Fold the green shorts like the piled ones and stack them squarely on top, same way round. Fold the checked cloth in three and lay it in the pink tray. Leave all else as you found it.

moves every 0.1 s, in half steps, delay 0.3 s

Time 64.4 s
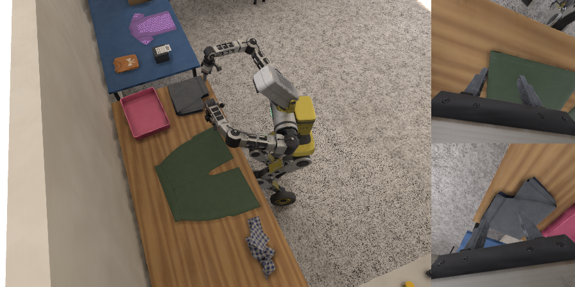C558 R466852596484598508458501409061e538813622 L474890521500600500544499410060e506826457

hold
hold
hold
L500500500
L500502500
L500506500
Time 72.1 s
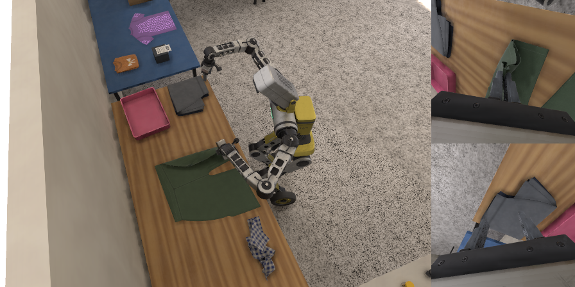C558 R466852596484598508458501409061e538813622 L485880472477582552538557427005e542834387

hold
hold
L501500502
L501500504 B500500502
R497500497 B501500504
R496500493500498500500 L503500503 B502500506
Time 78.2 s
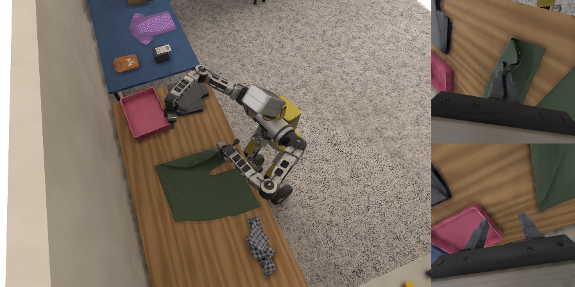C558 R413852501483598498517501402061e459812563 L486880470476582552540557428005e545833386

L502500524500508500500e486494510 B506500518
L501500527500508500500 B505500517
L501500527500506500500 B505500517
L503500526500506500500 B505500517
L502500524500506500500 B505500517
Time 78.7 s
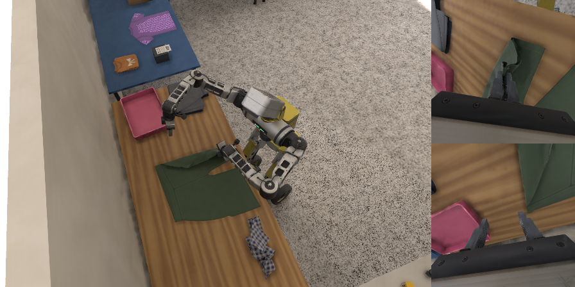C558 R411852488483599497524501403061e452812554 L486880469476582551540557428005e546833386

L502500524500508500500 B505501517
L500500523500508500500 B505501516
R501500502 L500500523502506499500 B505500515
R498500507 L500500523502506499500 B504500514
R498500509 L500500523501506502500 B504500513
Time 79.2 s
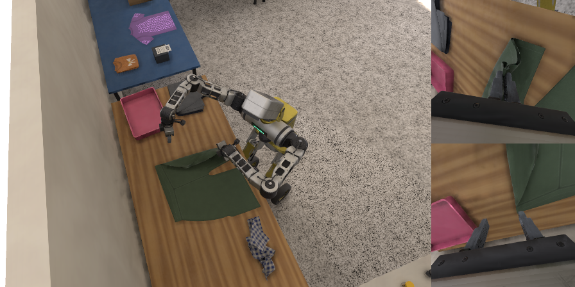C558 R410852477483598496530501405061e447812545 L486880470476582551540557428005e546833387

R500498506 L499498521501504502500 B503500511
R499500504 L499500519500504500500 B503500510
R498500507498502501500 L500500516500504500500 B503500509
R500500506 L501500512500504500500 B503500508
R499500504500502500500 L499500511500504500500 B502500506
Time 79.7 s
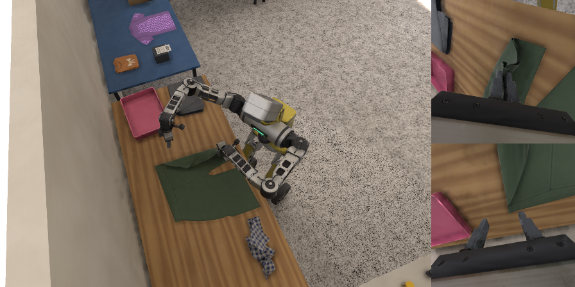C558 R410852469483598495535501406061e443813538 L486880470476582552540557428005e546833387

R500500506 L499500511500504500500 B501500505
R498500507 L500498508
R498500509500502500500 L500498506500502500500 B500500501
R498500509 L499500504
hold
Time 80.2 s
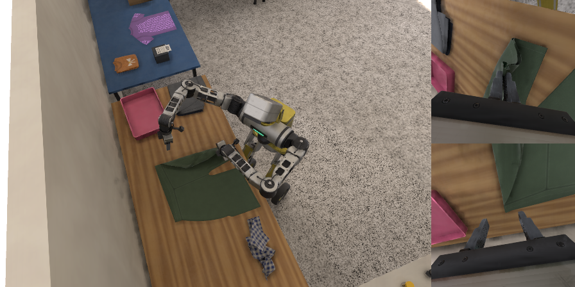C558 R409852465483598494536500407061e441813535 L485880471476582552539557428005e546834388

R501500502
hold
R501500502 L499500502
hold
L500500500
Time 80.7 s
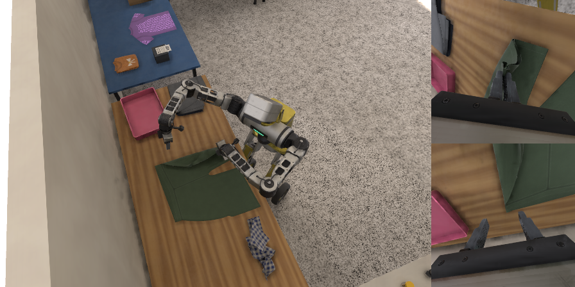C558 R409852467483598494535501406061e441814536 L485880472477582552539557428005e545834388

hold
hold
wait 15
R498504499
R486520487
R474536474500498500500
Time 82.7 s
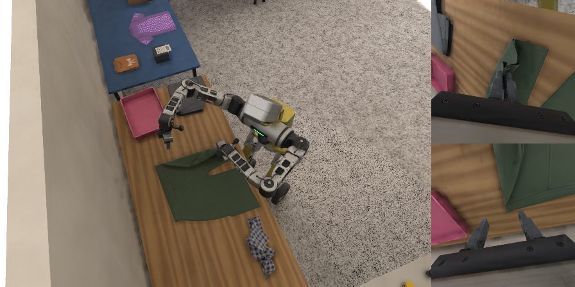C558 R409852467483598494535500406061e441814537 L485880472477582552539557428005e545834389

R469546469
R469548471500498500500
R472548472500498500500
R472548474
R475548476498496501500
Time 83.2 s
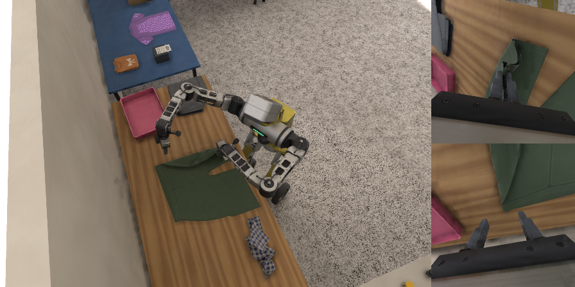C558 R404860462484599494536501407061e440815532 L485880472477582552539557428005e545834389

R476550480
R478550481
R480552481501498502500
R481552482
R482552486500498500500
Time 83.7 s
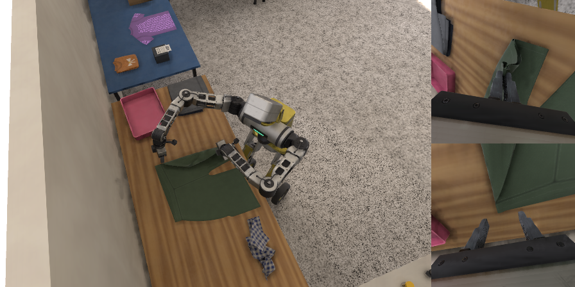C558 R397873455484599493538500408061e438820524 L485880472477582552539557428005e545834389

R484554488
R485554490498498501500e497520480
R485554492500496500500e499520480
R488554493e501518481
R490556494e500526485
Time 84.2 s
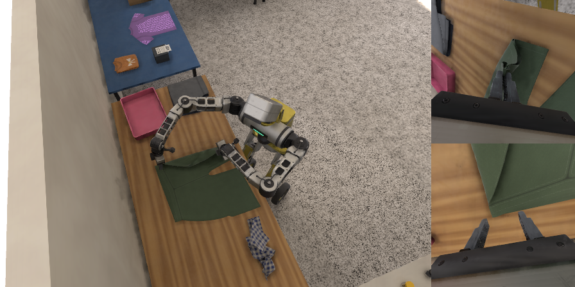C558 R392888451484599493540500408061e437826517 L485880472477582552539557428005e545834389

R493552498e499526490
R496534499
hold
hold
hold
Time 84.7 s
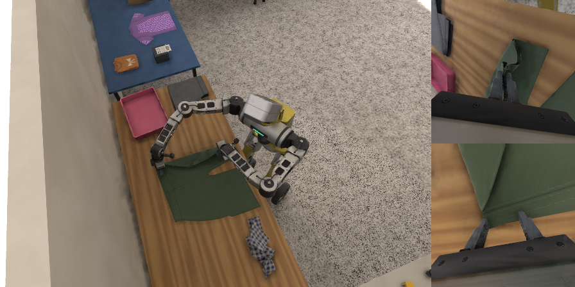C558 R389902450485599493541500409061e437832513 L485880472477582552539557428005e545834389

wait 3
R500502500
R498504499
R498506499
R499506498
R500508500
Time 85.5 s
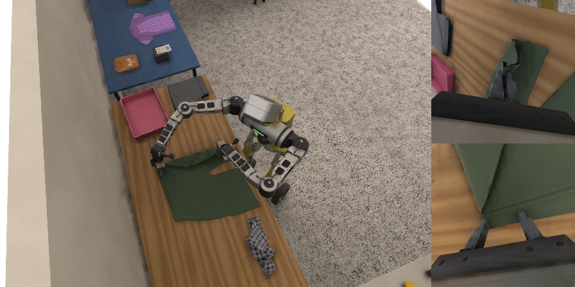C558 R389903450484599493541500409061e437833512 L485880472477582552539557428005e545834389

hold
R498508501
R498510501500500500500
hold
hold
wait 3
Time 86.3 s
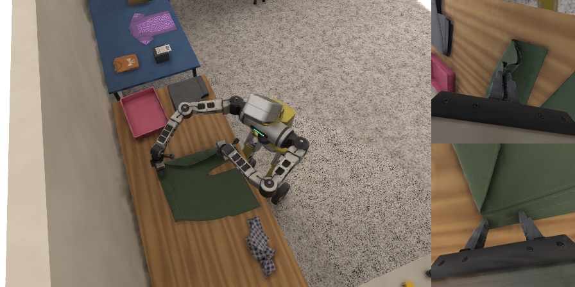C558 R389903450485599492541499409061e437833512 L485880472477582552539557428005e545834389

R500508500501500502494
hold
R501510498502500499494
R503510495
R502510493502500499494
R504510491
R504510493500500500494
R506510492
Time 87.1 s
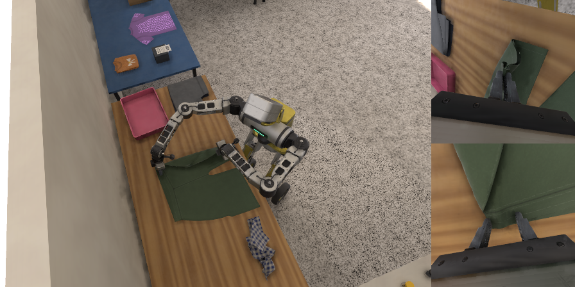C558 R389903449484598493542500409049e437833512 L485880472477582552539557428005e545834389

R506510492500500500494
R506510490
R504510493502500499494
R506510490
R506510490502500499494
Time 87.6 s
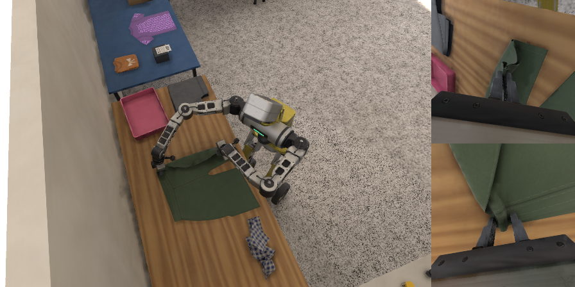C558 R390903447484598492541499409031e437833510 L485880472477582552539557428005e545834389

R506510490
R504510493500500500494
R505510495
R503510497500500500495
hold
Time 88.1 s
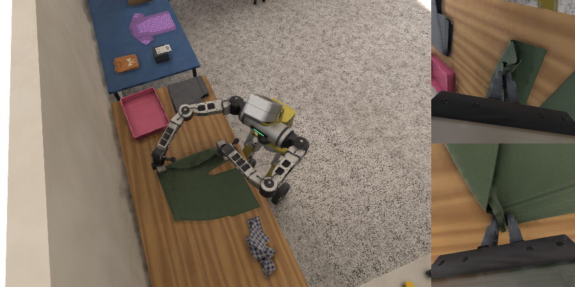C558 R391903444484598493541500409019e437833508 L485880472477582552539557428005e545834389

R502510499501500498497
hold
R502510499500500500497
R502510499500500500504
hold
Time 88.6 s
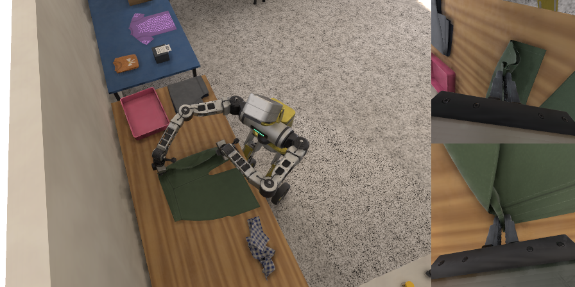C558 R391903444484598493541500409009e437833507 L485880472477582552539557428005e545834389

hold
hold
R503496495500498500490 L502486499
R506482492 L504472501498500499500
R507468488 L506466500
R508462485499500502500 L509464502498500499500
